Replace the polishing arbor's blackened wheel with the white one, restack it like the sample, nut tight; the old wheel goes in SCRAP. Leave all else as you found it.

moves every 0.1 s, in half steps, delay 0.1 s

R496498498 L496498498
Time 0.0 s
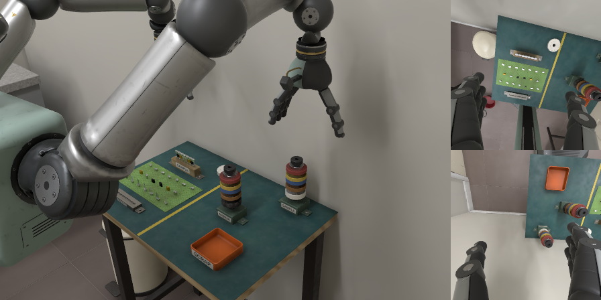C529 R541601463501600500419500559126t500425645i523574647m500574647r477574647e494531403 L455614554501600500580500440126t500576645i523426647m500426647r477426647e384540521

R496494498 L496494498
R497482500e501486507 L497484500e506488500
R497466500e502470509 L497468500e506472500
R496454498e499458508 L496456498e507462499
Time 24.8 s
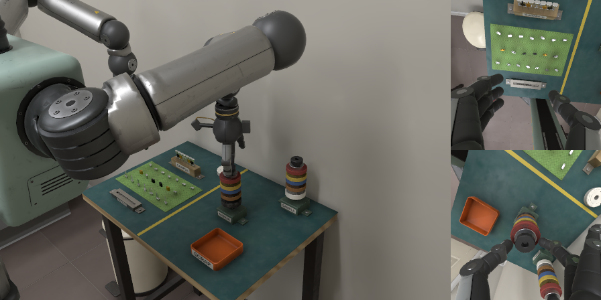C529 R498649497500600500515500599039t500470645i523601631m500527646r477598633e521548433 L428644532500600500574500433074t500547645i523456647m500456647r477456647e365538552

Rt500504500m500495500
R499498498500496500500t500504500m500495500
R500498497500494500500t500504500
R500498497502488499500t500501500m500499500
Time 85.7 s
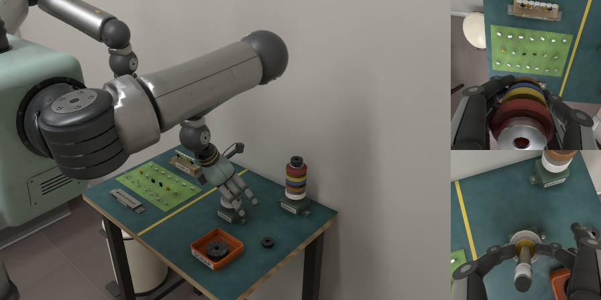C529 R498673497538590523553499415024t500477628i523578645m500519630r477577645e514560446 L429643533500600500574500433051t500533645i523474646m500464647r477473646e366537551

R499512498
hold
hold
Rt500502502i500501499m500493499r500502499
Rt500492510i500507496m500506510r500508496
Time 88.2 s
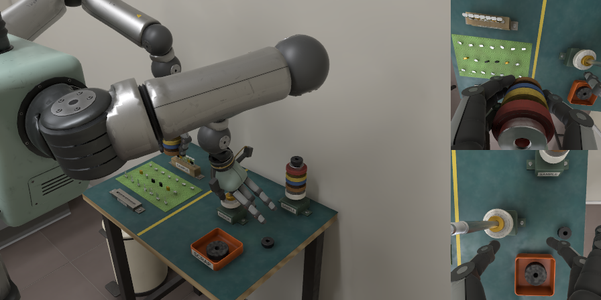C529 R503669479516597520579500439070t500450645i523603629m500538647r477603629e530556417 L465643514500600500574500433051t500533645i523475646m500464647r477473646e403538540

R544520465485468510500t500509500m500495500e518522445 L597498447e589514441
R542522466484470509500t500509500m500495500e514528456 L594498450e582512436
R542522463484470509500t500509500m500497500 L594496450
R539518466482470507500t500509500 L585496455
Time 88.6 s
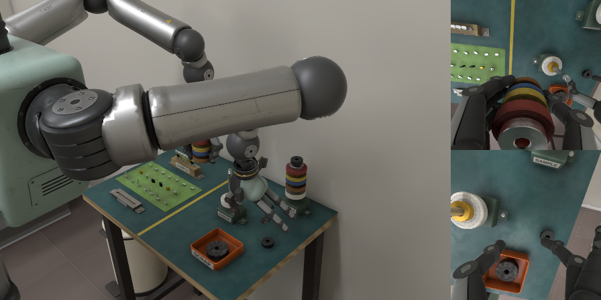C529 R513674471505599511591500459054t500459645i523603629m500531647r477603629e533560407 L486643503499600500574500433051t500533645i523475646m500464647r477473646e422541526

R538518467482470507500t500510500e504518489 L571498462500500497500
R533514474486474505500t500503499i500499501m500494499r500499501e502522496 L550496475
R523512480489482502500t500501500m500499500r500499500 L529496485
R509504489t500502500r500499500 L513496491
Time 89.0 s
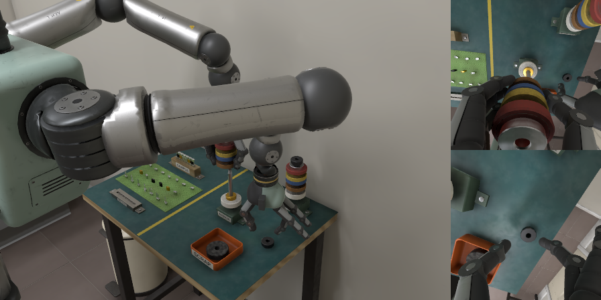C529 R520678465500600501597500477044t500466645i523602629m500527646r477602630e533563405 L498643496500600500574500433051t500533645i523475646m500464647r477473646e431543516

R502500496t500503500m500499500 L502498496
R497498500500498500500t500506499i500497502m500493499r500498502
Rt500502500i500501499m500501500r500501499
R497498500t500501500i500501499r500501500
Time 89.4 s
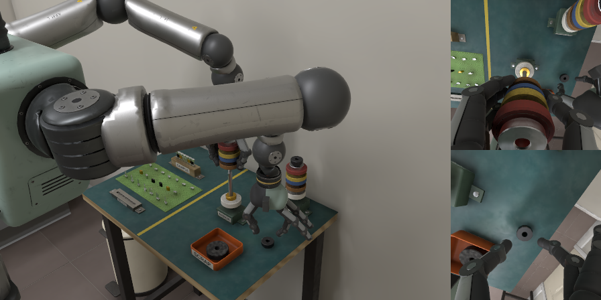C529 R521678464500600500598500479037t500469645i523600631m500524646r477601630e533563405 L499643496500600500574499433051t500533645i523475646m500464647r477473646e431543515

Rr500502499
hold
R496498501 L494496502
hold
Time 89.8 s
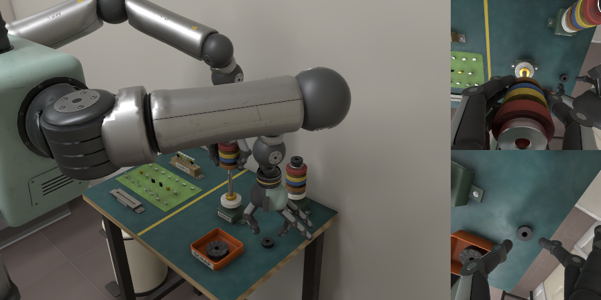C529 R521678464500600500598500479042t500469645i523602629m500528646r477603629e533563405 L499643496500600500574499433051t500533645i523475646m500464647r477473646e431543516

L494498502
hold
hold
R497506500 L497502497
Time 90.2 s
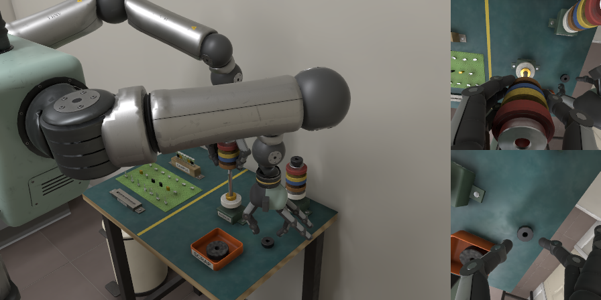C529 R521678464500600500598500479042t500469645i523602629m500529646r477603629e533563405 L498643496500600500574499433051t500533645i523475646m500464647r477473646e431543516

R496516501 L497510497
R496526501 L497516497
R497534500 L497516500
R499530498 L497516500
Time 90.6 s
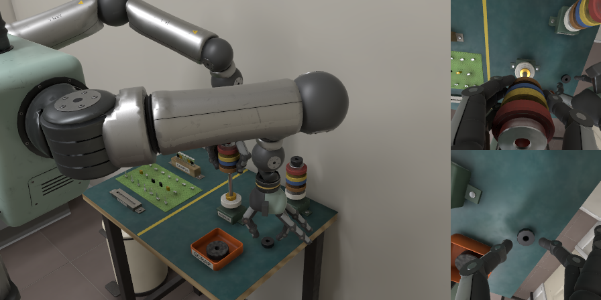C529 R521684465500600500598500479042t500469645i523602629m500529646r477603629e533566407 L499647496500600500574499433051t500533645i523475646m500464647r477473646e432545516

R497520500 L497516500
L497514500
R497500500 L496510501
L496506501
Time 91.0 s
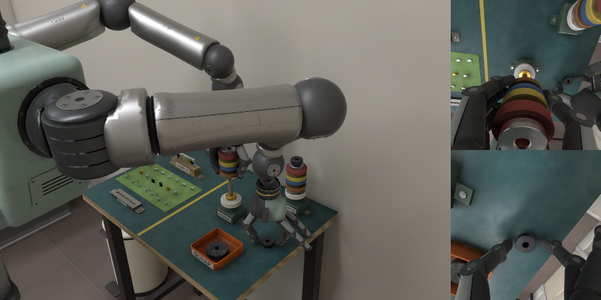C529 R521687465500600500598500479042t500469645i523602629m500529646r477603629e533568408 L499650496500600500574500433051t500533645i523475646m500464647r477474646e432548516

L496504498
hold
hold
hold
L497502500
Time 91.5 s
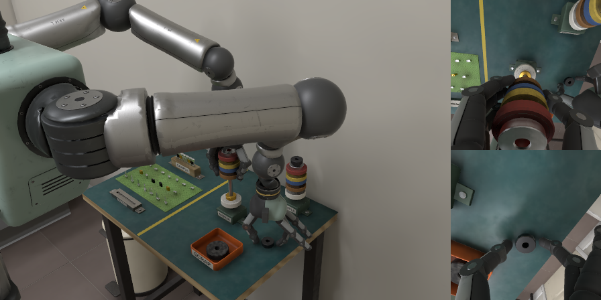C529 R521687465500600500598500479042t500469645i523602629m500529646r477603629e533568408 L499651496500600500574500433051t500533645i523475646m500464647r477473646e432548516

L497508500
L496510498
L496510498
L497512500
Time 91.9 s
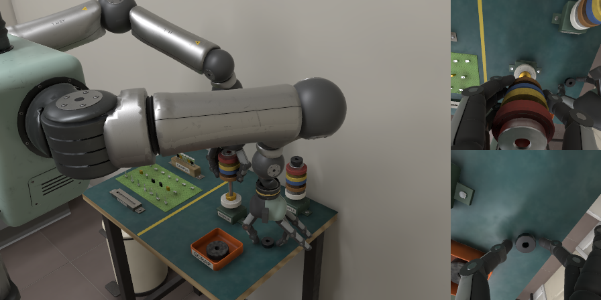C529 R521687465500600500598500479042t500469645i523602629m500529646r477603629e533568408 L499653496500600500574499433051t500533645i523475646m500464647r477473646e433550516

L499512498
L496510498
L496510498
L497512500
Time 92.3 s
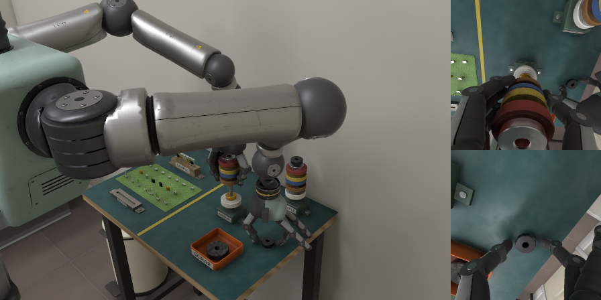C529 R521687465500600500598500479042t500469645i523602629m500529646r477603629e533568408 L499656496500600500574499433051t500533645i523475646m500464647r477473646e433552516

L499512498
L497510497
L496512498
L496516498
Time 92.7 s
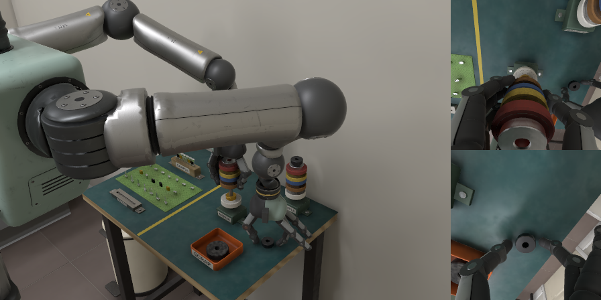C529 R521687465500600500598500479042t500469645i523602629m500529646r477603629e533568408 L499659496500600500574500433051t500533645i523475646m500464647r477473646e434554516

L497518497
L497518497
L496518498
L496518498
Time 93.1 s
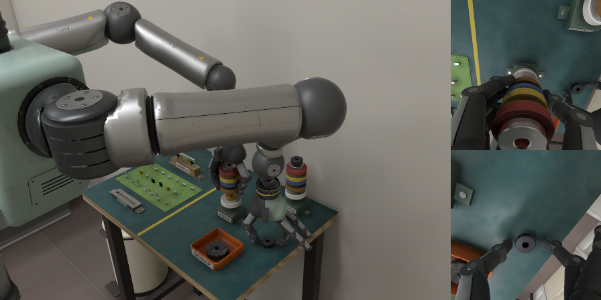C529 R521687465500600500598500479042t500469645i523602629m500529646r477603629e533568408 L499664496500600500574500433051t500533645i523475646m500464647r477473646e434557515

L496518498
L497516497
L497512497
L496506498
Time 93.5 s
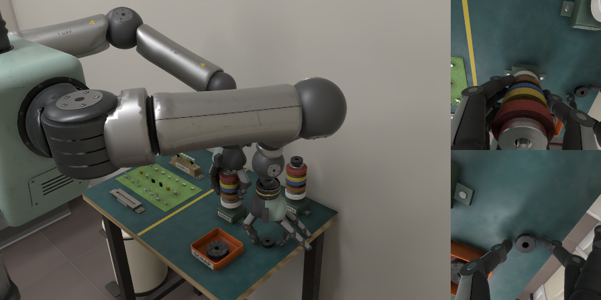C529 R521687465500600500598500479042t500469645i523602629m500529646r477603629e533568408 L499668496500600500574500433051t500533645i523474646m500464647r477473646e435560515

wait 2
Rt500503500m500497500 Lt500485497i500507498m500511498r500508498
R499500498t500505500m500495500 L496500498500500500500t500501500i500501500m500501500r500501500
Li500499500m500499500r500499500
Rt500505500m500496500
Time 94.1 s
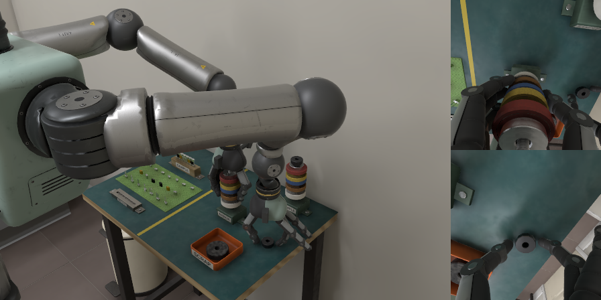C529 R521687464500600500598500479036t500472645i523602629m500526646r477603629e533568408 L499668496500600500574500433054t500535645i523474646m500463647r477473646e435560515

Rt500505500m500496500 Lt500500499i500499500m500499500r500499500
Rt500505500m500496500 Lt500501500i500499500m500499500r500499500
Rt500510497i500498502m500485495r500498501 Lt500504500i500495500m500495500r500495500
Rt500519493i500495504m500470487r500496504 L497500500t500509500i500486500m500491500r500486500
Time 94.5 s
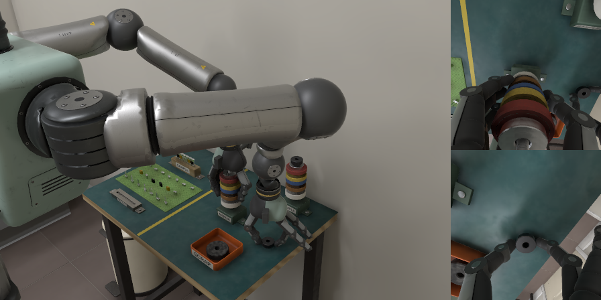C529 R521687464500600500598500479029t500476645i523602629m500523647r477602630e533568408 L499669496500600500574500433058t500536645i523472646m500461647r477471646e435560514

R497492500t500524489i500494505m500464481r500494505 Lt500512500i500480500m500489500r500483500
R497486500t500521491i500494505m500468485r500494505 Lt500509500m500492500r500487500
R497478500t500521492i500494505m500469486r500494505 Lt500505500i500492500m500497500r500494500
R497472500t500519493i500493505m500470487r500494505 Li500499500m500501500
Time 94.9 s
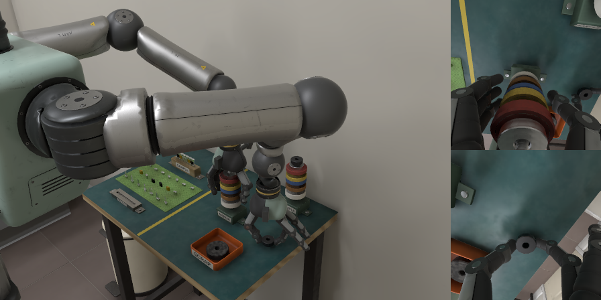C529 R521684464500600500598500479026t500477644i523596635m500521646r477596635e533567407 L499669496500600500574500433077t500546645i523453646m500451647r477455646e435560514

R498474501i500493505m500471487r500493505 Lm500502500
R497478500t500518494i500493504m500471488 L497498500m500503500
Ri500493504m500472488
Ri500493504r500497502 Lm500502500
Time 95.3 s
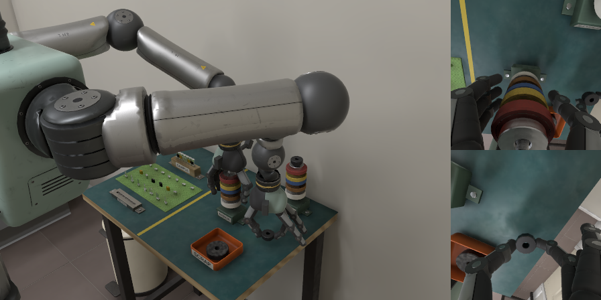C529 R521680465500600500598500479027t500477644i523587640m500521646r477589640e533565406 L499669496500600500574500433075t500546645i523454646m500454647r477455646e435560514

Rt500517494i500493504m500473489r500496502
Ri500493503m500474489
Rm500474490 L497496500
Rt500516494i500496501m500475490r500497502 L497482500
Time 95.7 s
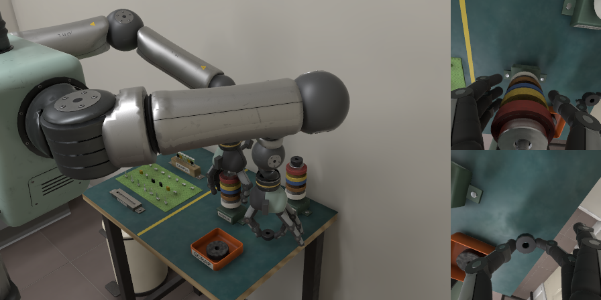C529 R521680464500600500598500479027t500477644i523579644m500521646r477585642e533565406 L499669496500600500574500433074t500546645i523454646m500455647r477455646e435560514

Rr500496502 L497464500
L497436500
R497494500 L497412500
R494484505 L497408500
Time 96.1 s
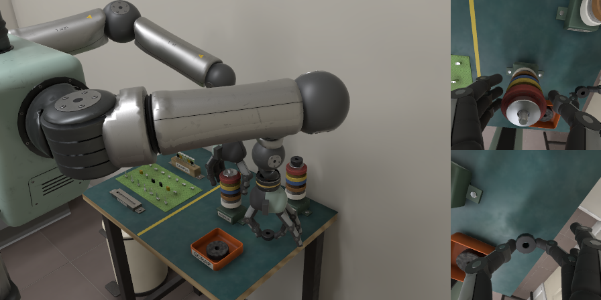C529 R521680465500600500598500479027t500477644i523577645m500521646r477581644e533565406 L499656496501600500574500433074t500546645i523454646m500455647r477455646e433552516

R489472512500498500500r500498501 L493418501
R481450524500494500500 L474442512
R474430534499490498500 L450464525
R467418542499488498500 L425482539
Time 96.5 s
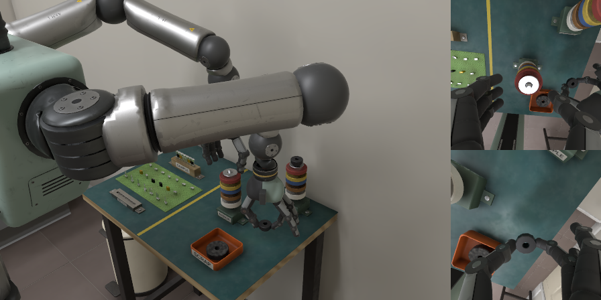C529 R518671469500600500598500483027t500477644i523577645m500521646r477580645e532559409 L494643498501600500574500433074t500546645i523454646m500455647r477455646e427542521

R464416544500488500500 L408492546
R464416547500486500500 L402498549
R463420548500486500500e477452544 L403500547
R461428550500486500500 L405502546
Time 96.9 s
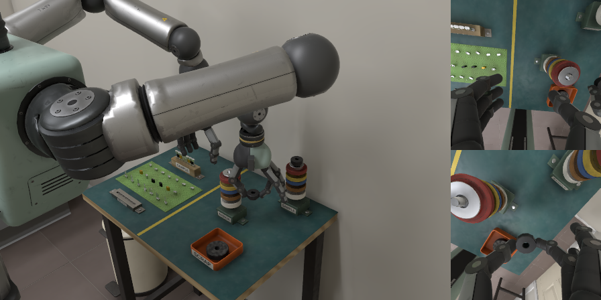C529 R510653480500600500600500493027t500477644i523577645m500521646r477579645e529549416 L474643509501600500574499433074t500546645i523454646m500455647r477455646e411539535

R461438553500486500500 L405502549e422490547
R466454546500488500500 L405502549e418488543
R469470538500490500500 L403502547
R469482540500488500500 L403502547
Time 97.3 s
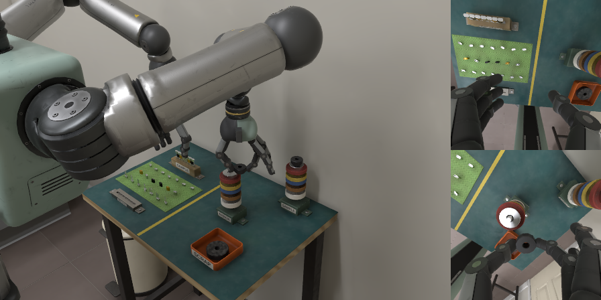C529 R503643490500600500600500502027t500477644i523577645m500521646r477579645e524543424 L454643520501600500574499433074t500546645i523454646m500455647r477455646e392537545

R466488546500486500500e469488553 L406500547
R474502534500490500500e472486543 L408502546
R485512516e483492526 L413502544
R496512501 L434500531
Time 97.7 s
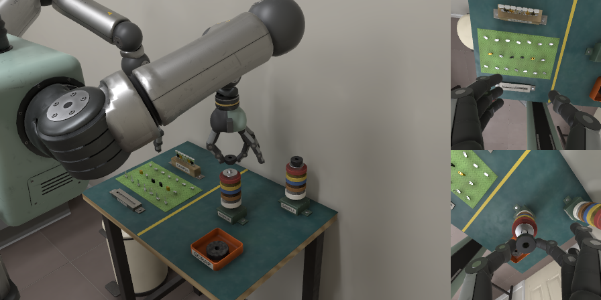C529 R497643497500600500600500509027t500477644i523577645m500521646r477579645e519541433 L434644530501600500574499433074t500546645i523454646m500455647r477455646e371538551

L459498517
L481500506
hold
hold
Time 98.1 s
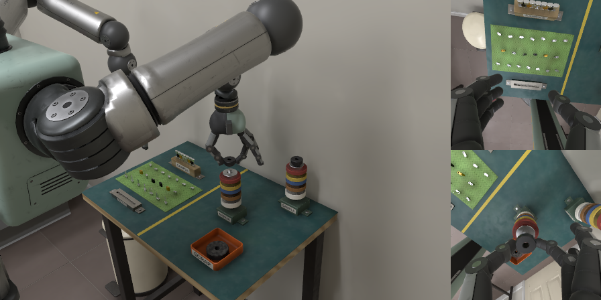C529 R498644497500600500600500509027t500477644i523577645m500521646r477579645e519541433 L428644533501600500574500433074t500546645i523454646m500455647r477455646e365538552

R499498498
R499498498
hold
R500498497 L502498496
R502498496
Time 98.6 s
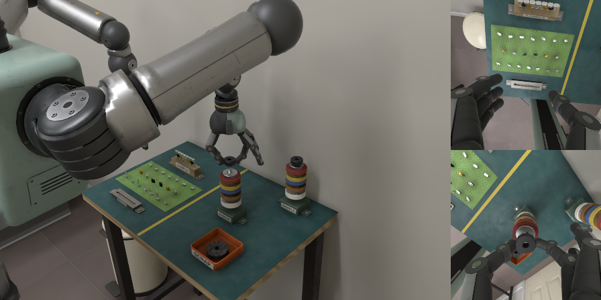C529 R498644497500600500600500509027t500477644i523577645m500521646r477579645e519541433 L428644533500600500574500433074t500546645i523454646m500455647r477455646e365538552

L502498496
hold
hold
L499498498
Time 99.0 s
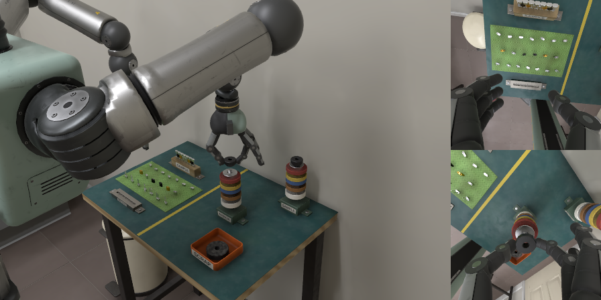C529 R498644497500600500600500509027t500477644i523577645m500521646r477579645e519541433 L429644533500600500574500433074t500546645i523454646m500455647r477455646e366538552

R499502498
R497508497
R497512497
R496514498
R496512498
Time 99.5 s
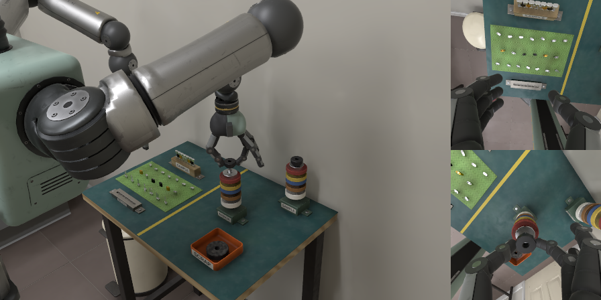C529 R498646497500600500600500509027t500477644i523577645m500521646r477579645e519542433 L429644533500600500574500433074t500546645i523454646m500455647r477455646e366538552

R499512498
R499508498500506500500
R499502498500516500500
R499500498502542499500
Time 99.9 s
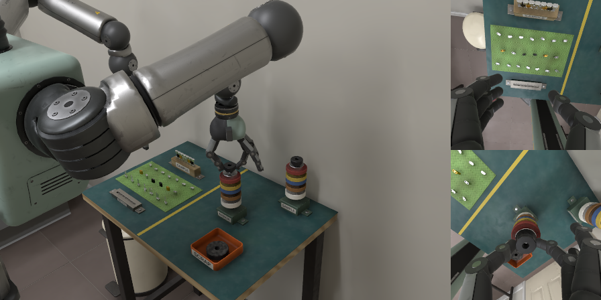C529 R497648497500600500600500505027t500477644i523577645m500522646r477579645e519544434 L429644533500600500574500433074t500546645i523454646m500455647r477455646e366538552

R499500498502576499500
R499500498500600500500
R500500500500610500500e506522500
R500500500502612499500e498502504
